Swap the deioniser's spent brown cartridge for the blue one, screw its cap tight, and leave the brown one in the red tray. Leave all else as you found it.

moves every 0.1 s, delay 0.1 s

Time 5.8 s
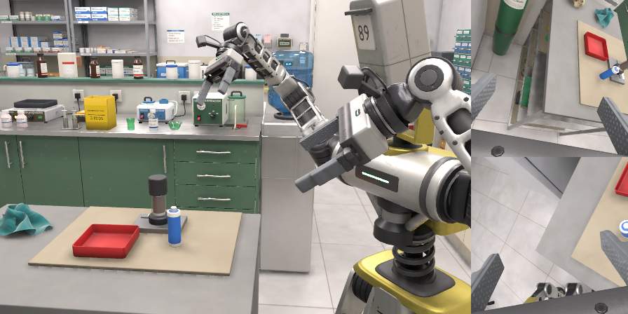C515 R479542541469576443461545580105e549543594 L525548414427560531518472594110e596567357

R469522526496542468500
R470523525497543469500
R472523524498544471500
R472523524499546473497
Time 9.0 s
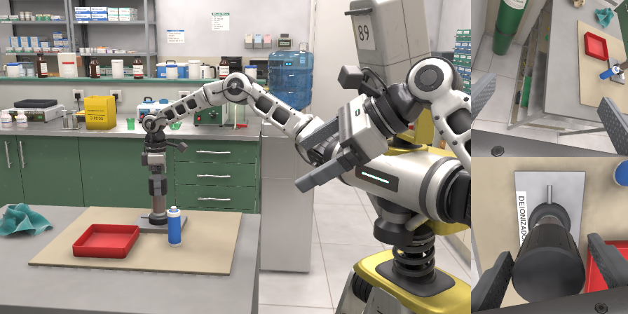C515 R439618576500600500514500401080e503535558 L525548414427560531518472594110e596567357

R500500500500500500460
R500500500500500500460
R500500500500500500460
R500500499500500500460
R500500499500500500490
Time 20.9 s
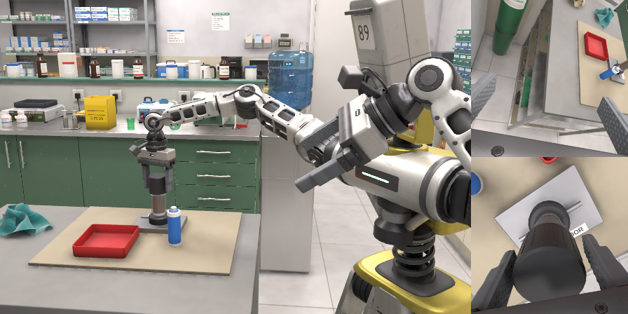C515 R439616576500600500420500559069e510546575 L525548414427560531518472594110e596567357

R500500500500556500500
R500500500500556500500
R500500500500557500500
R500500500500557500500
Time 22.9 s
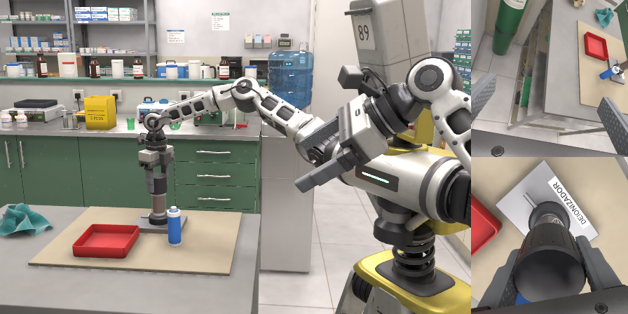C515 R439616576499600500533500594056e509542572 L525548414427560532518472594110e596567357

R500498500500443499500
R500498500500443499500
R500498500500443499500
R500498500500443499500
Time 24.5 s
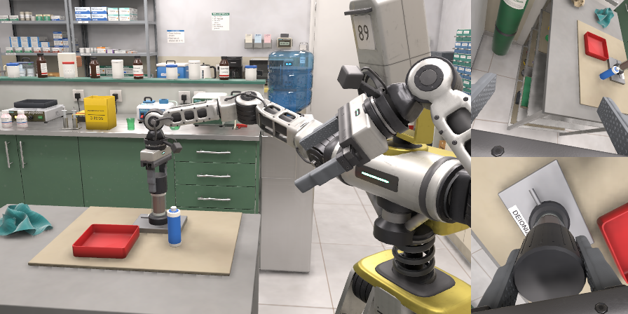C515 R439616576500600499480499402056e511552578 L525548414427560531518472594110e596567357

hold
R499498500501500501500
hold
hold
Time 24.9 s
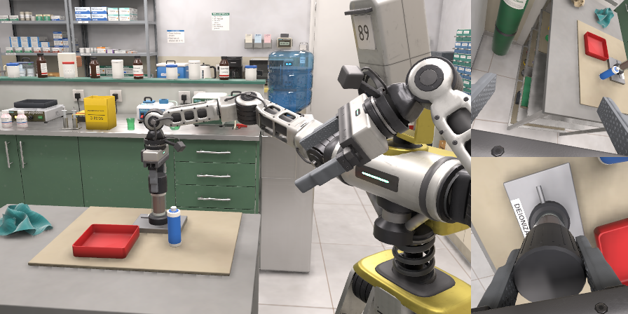C515 R439616576500600499486499401056e511552578 L525548414427560531518472594110e596567357

R499498500501523501513
R499498500501546500500
R499498500501556500500
R501501500501556500500
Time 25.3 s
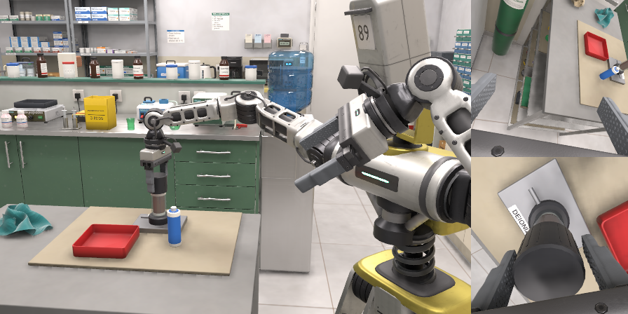C515 R439615576500600499446500416069e510550577 L525548414427560531518472594110e596567357

R501502500500556500500
R501501500500556500500e501499500
R500501500500557500500
R500501500500557500500
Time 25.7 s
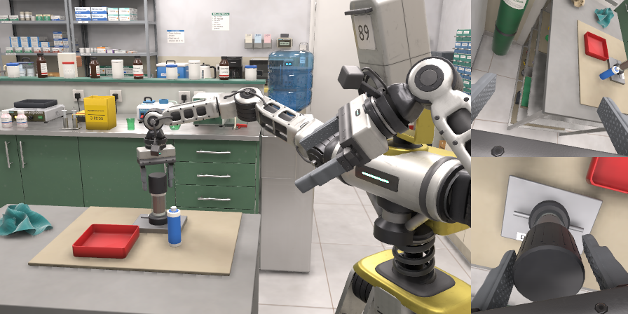C515 R439615576500600500402500482069e510549577 L525548414427560531518472594110e596567357

R500500500500556500500
R500500500500556501500
R500500500501556501500
R500500500500556500500
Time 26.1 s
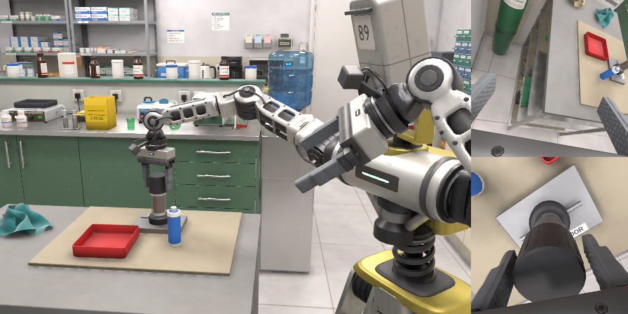C515 R439616576500600500420500560069e510547575 L525548414427560531518472594110e596567357

R500500500500557500500
R500501500500557500500
R500500500500556500500
R500500500500556500500
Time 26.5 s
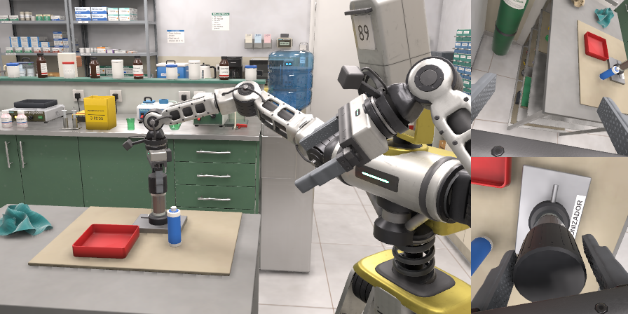C515 R439616576500600500490500599069e509544573 L525548414427560531518472594110e596567357

R500500500500556500500
R500500500500556500500
R500500500500556500500
R500500500500556500500
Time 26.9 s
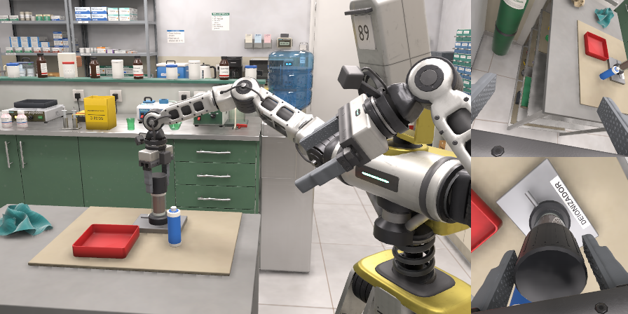C515 R439616576500600500566500576069e508540569 L525548414427560531518472594110e596567357

R500500500500557500500
R500500500501554500460
R500500500501537500460
R501500500500515500460
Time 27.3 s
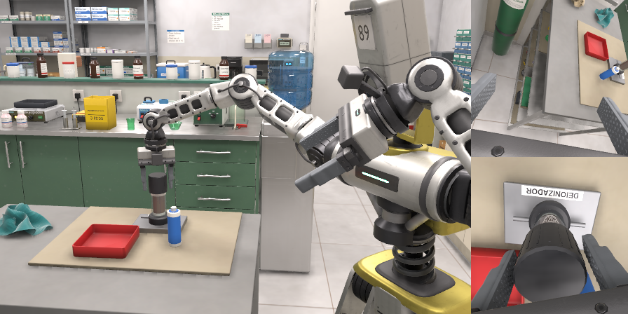C515 R439616576500600500600500507056e506538565 L525548414427560531518472594110e596567357

R500499500500484500490
R500499500500458500490
R500499500500445500490
R500499500500443500500
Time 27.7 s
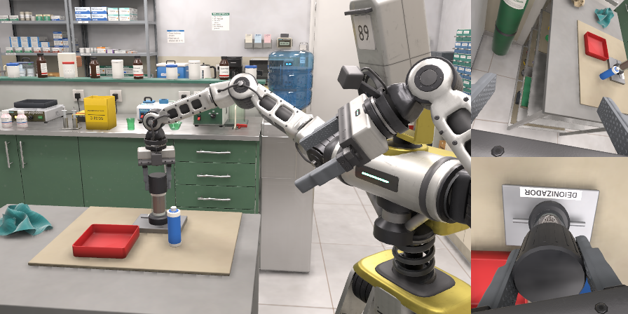C515 R439616576500600500592500539056e508539568 L525548414427560531518472594110e596567357

R500499500500443500500
R499498500500443500500
R499498500500443499500
R499498500500443499500
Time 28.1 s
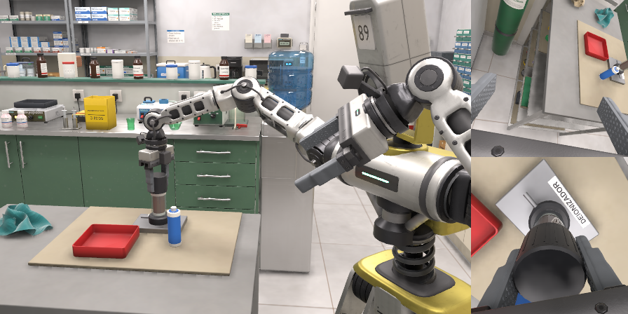C515 R439616576500600500533500594056e509543572 L525548414427560532518472594110e596567357

R499498500500443499500
R500498500500443499500
R500498500500443499500
R499498500500442499500
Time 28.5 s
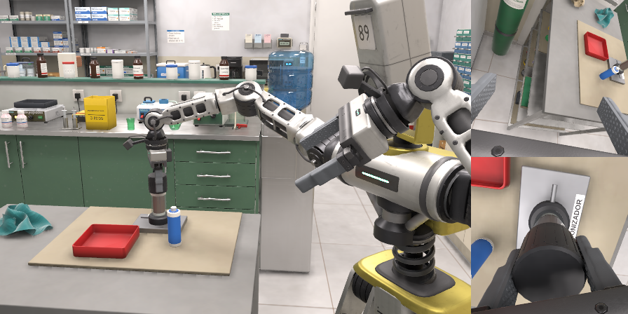C515 R439616576499600500453500588056e510546575 L525548414427560531518472594110e596567357

R499497499500442499500
R499497499501443499500
R500497499501443499500
R500497500501443499500
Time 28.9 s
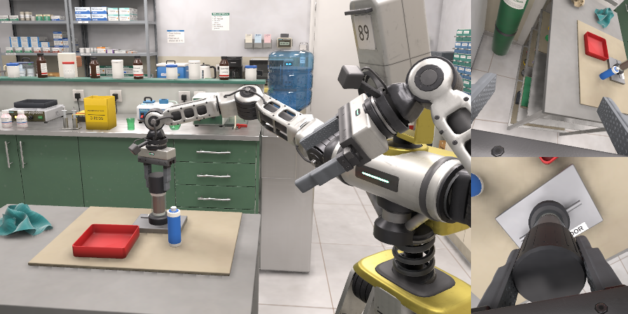C515 R439616576500600499403500524056e511549577 L525548414427560531518472594110e596567357

R500497500501443499500
R500497500501443500500
R500497499501443500500
R500497499501443500500
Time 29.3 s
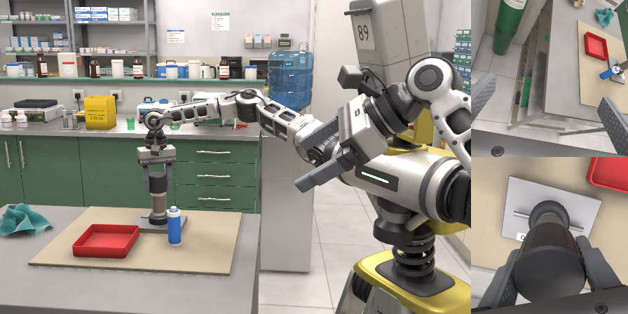C515 R439616576500600499417499444056e511551578 L525548414427560531518472594110e596567357

R500497499501442500500
R500497500501446500500
R500499500501466500500
hold
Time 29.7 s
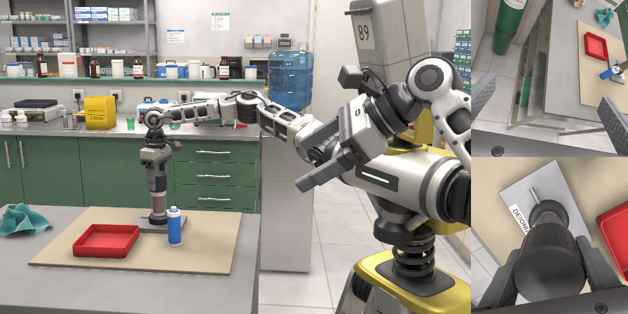C515 R439614576500600500480500402056e511552578 L526548414427560532518472594110e596567357

R500501500500498500500
hold
hold
R500487500500502500500
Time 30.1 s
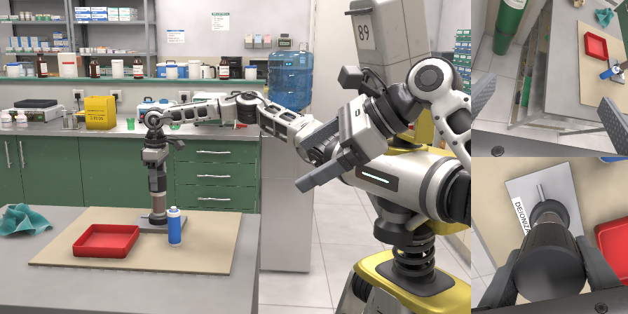C515 R439615576500600500485500401056e511552578 L525548414427560531518472594110e596567357

R500473500500507500500
R501459500500519500500
R503455500500531500500
R512469502500531500500e511496508
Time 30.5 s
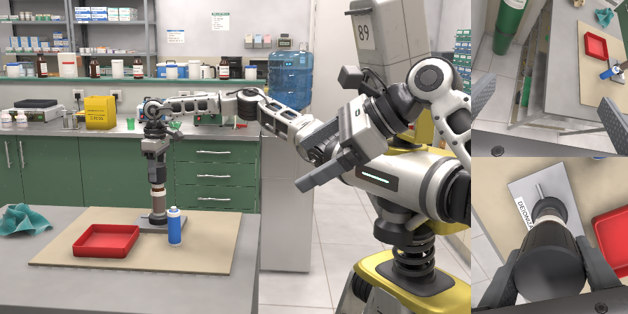C515 R439602576500600500466500406056e512546577 L525548414427560531518472594110e596567357

R522489503500524500500
R526501505499520500500
R526502505499519500500
R524504503500518499500e517521518
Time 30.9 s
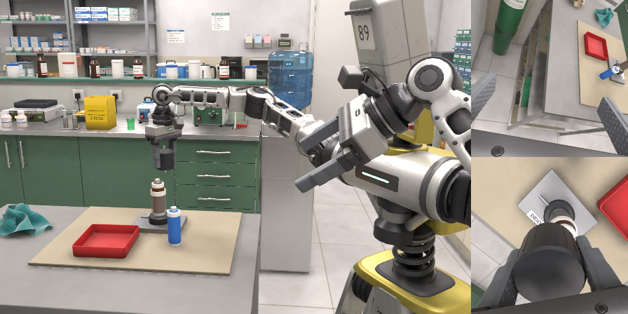C515 R448597578499600500435499424056e521553587 L525548414427560532518472594110e596567357

R521507501500517499500e517509513
R520508502500516500500e521494510
R520508503500515500500e522481506
R522510503500517500500e523477504
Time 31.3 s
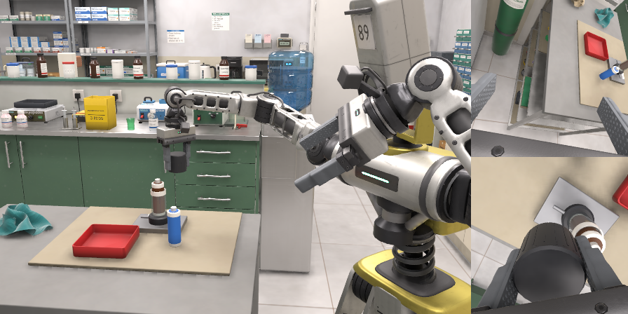C515 R457600578500600500419500442056e529552591 L525548414427560532518472594110e596567357

R528519504500526500500e528474503
R535530506500534500500
R536539506499539500500
R531544505499540500500
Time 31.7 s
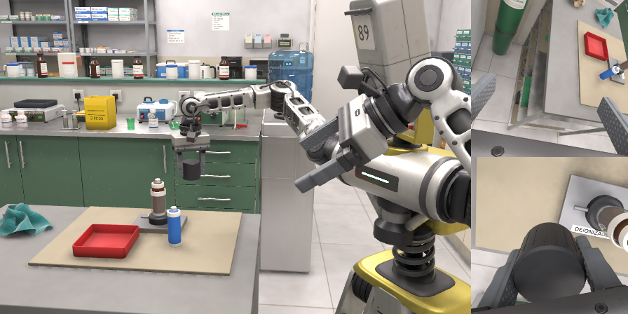C515 R469610580500600501402500479056e541542592 L525548414427560532518472594110e596567357

R523548504500540499500
R516549502500538499500
R510545501500533500500
R506537501500528501500
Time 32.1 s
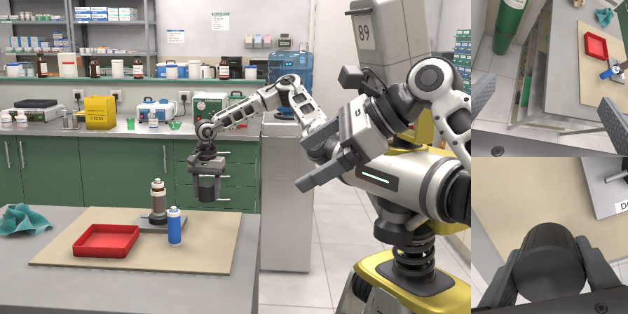C515 R478630582501600500406501535056e540542592 L525548414427560532518472594110e596567357

R503527501500521500500
R501519500500514500500
R500509500500507500500
hold
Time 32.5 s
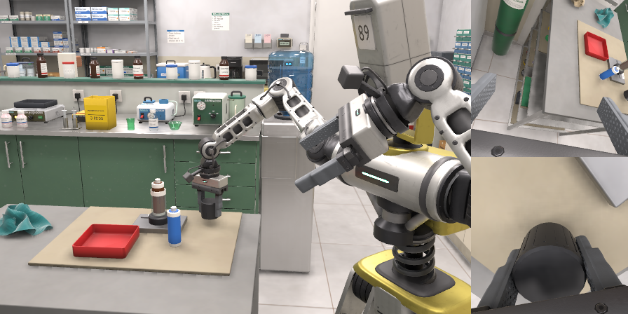C515 R479641582500600500419500559056e537544592 L525548414427560531518472594110e596567357

R500500500
hold
R500501500
R500506500
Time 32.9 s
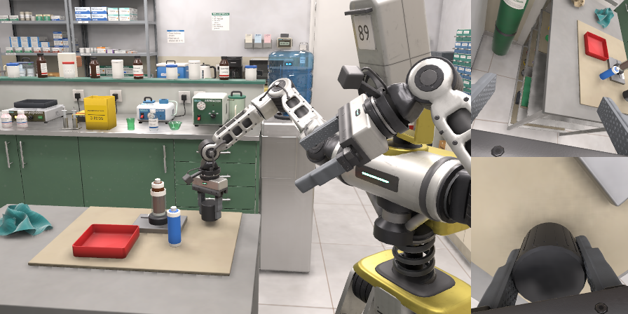C515 R479641582500600500420500560056e537544592 L525548414427560531518472594110e596567357

R500511500
R500512500
R500509500
hold
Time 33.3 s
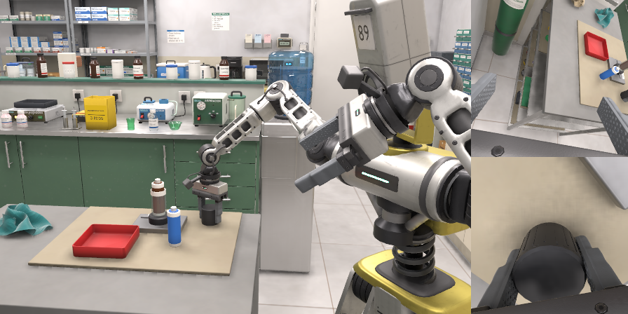C515 R479646582500600500420501560056e535546592 L525548414427560531518472594110e596567357

hold
hold
R500501500500501500524
hold
R500500500500500500500
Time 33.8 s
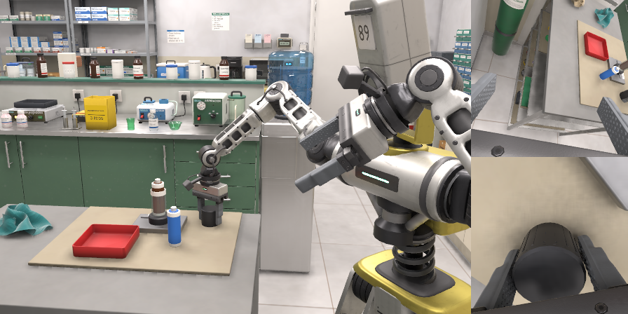C515 R479646582500600500420500560080e535547592 L525548414427560531518472594110e596567357

hold
R500493500
R500481500
R499466500501502501500
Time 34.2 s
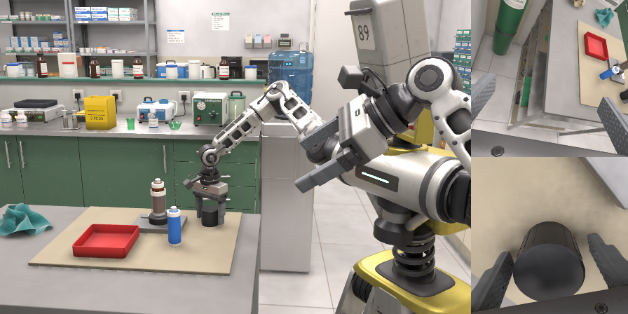C515 R479643582500600500420500560080e537545592 L525548414427560531518472594110e596567357

R499454500501505502500
R494448500502513506500
R486447499503524512500
R476451498502534518497
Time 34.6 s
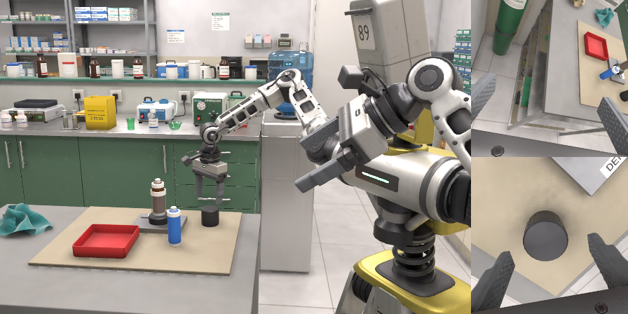C515 R476622582491599504434491574080e545534589 L525548414427560531518472594110e596567357

R465457496500540522500
R456464495497542524500
R449471493494542525500
R446478493492539526500e477488483
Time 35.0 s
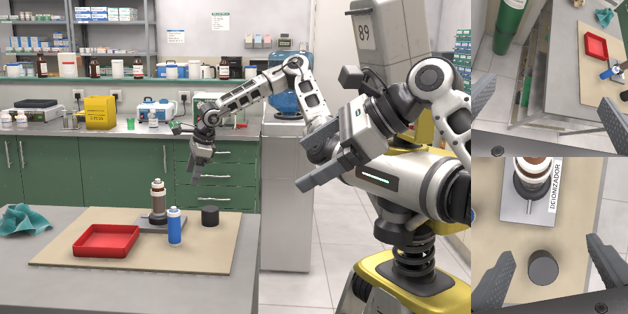C515 R459606580463592515492481598077e544525582 L525548414427560531518472594110e596567357

R447486492490534525500e472492482
R454493493491526521500
R465500495493518515500
R478502497495510509500
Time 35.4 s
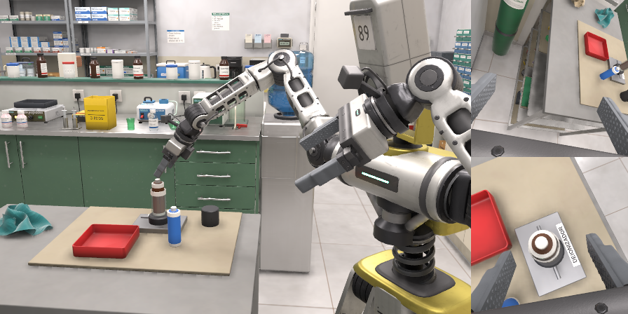C515 R440602577445581523534497594077e532522575 L525548414427560531518472594110e596567357

R490502499
hold
hold
R500508501
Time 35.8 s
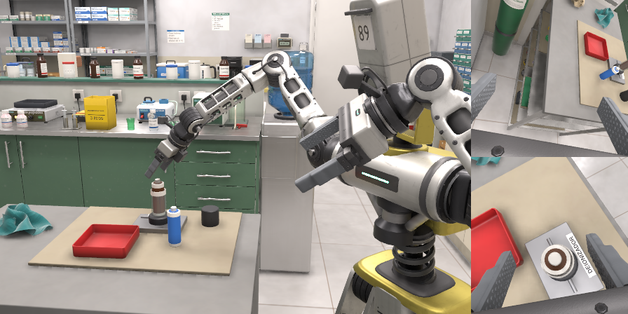C515 R437602576443579523537500593077e530523574 L525548414427560531518472594110e596567357

R500517502
R500524501
R500524500
R500520500
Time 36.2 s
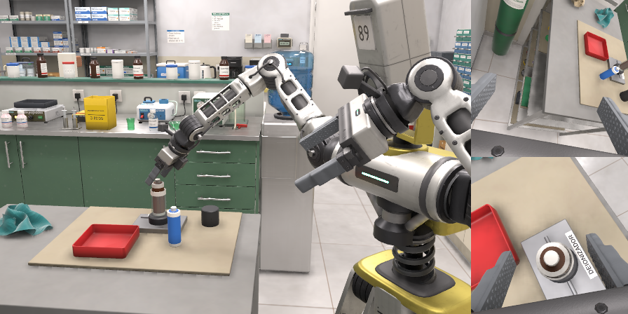C515 R437611577443579523537500593077e526526574 L525548414427560531518472594110e596567357

R500514500
R500508500
hold
hold
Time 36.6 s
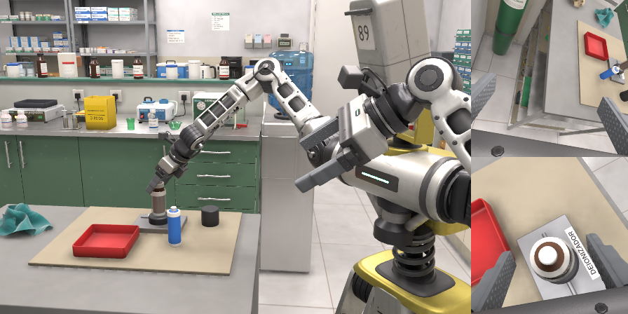C515 R437615577443579523537500593077e525528575 L525548414427560531518472594110e596567357

hold
R500499500500501500460
R500499500500501500460
R500500500500500500460
R500500500500500500462
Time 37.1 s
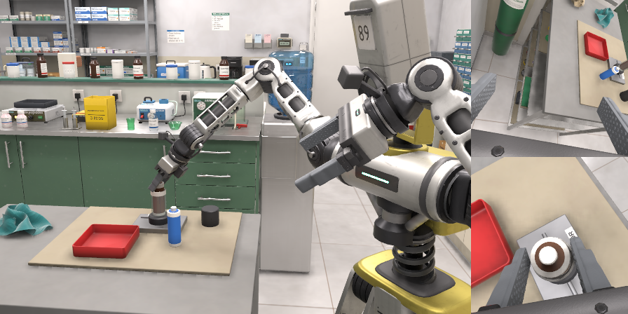C515 R437615577444579523538500592037e525528575 L525548414427560531518472594110e596567357

hold
hold
R500493500e502494496
R500480500e507488495
R500464500
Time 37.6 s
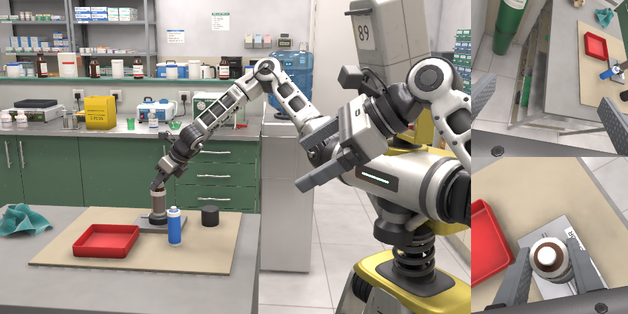C515 R437613577444579523538500592037e526525574 L525548414427560531518472594110e596567357

R500451500
R500444500
R500442500e523498510
R493454492500499500500e510503508
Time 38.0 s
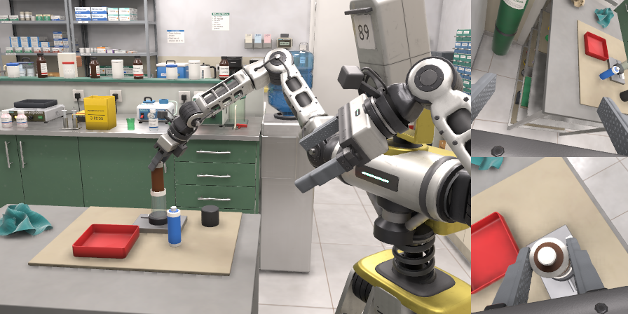C515 R437592577444579523538500592037e535521575 L525548414427560532518472594110e596567357

R481473476500496500500
R471492462501494500500
R467506455500493500500
R467515455500492501500
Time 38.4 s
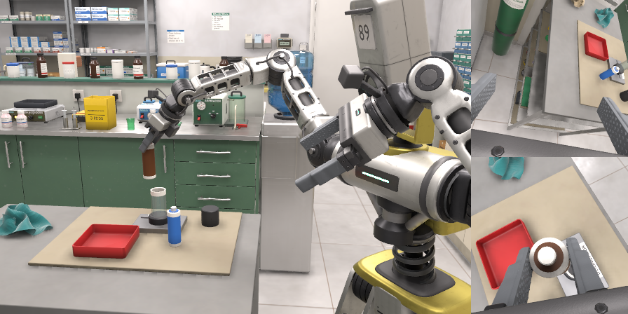C515 R429583565443580520532499595037e526523571 L525548414427560531518472594110e596567357

R469522457500491501500
R471530461500490501500
R475537466500490501500
R481542473499491501500
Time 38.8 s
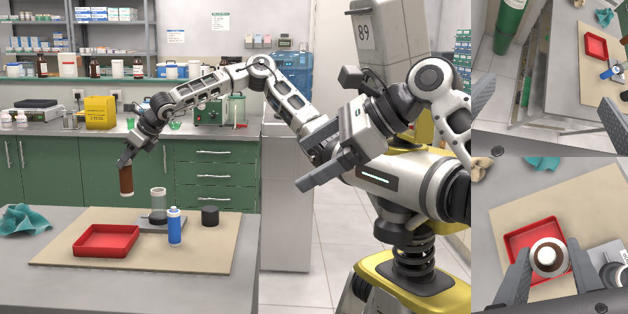C515 R416593548440579513520499598037e512528563 L525548414427560531518472594110e596567357

R487544481499493500500
R493539490500495500500
R497530495500496500500
R500517498
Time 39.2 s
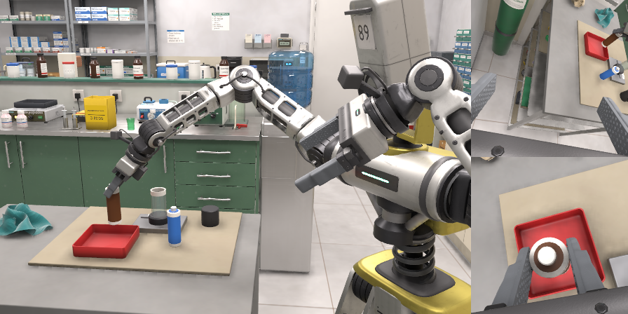C515 R411610541439579507511500599037e504534559 L525548414427560531518472594110e596567357

R500507500
R500501500
hold
hold
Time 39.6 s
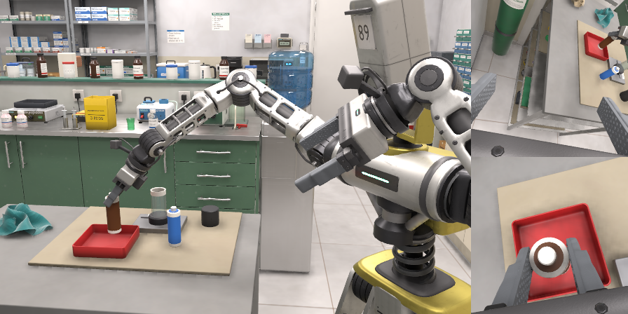C515 R411613541439579506510500600037e504535559 L525548414427560531518472594110e596567357

R500510500
R500521500
R500524501
R500519500
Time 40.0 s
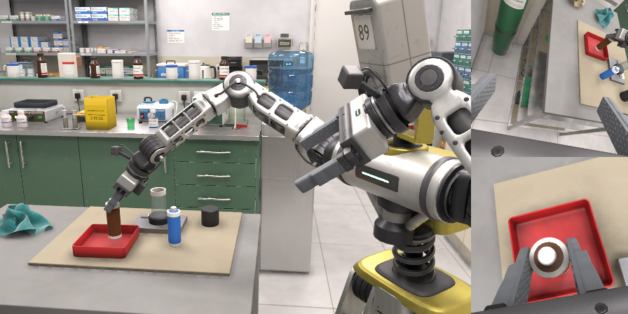C515 R411620541439579506510500600037e502537557 L525548414427560531518472594110e596567357

R500514500
R500510500
R500505500
hold
